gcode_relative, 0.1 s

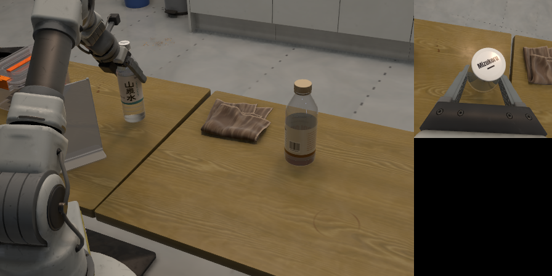R 287 666 132, 39 45 -80, 75 -66 0, 60. Camera 110 -642 801, 23 80 -56, 95 -31 -6

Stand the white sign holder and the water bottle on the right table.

G91 G1 X-0.3 Y-0.2 Z-2.3 A0.0 B0.0 C0.0 S49.8
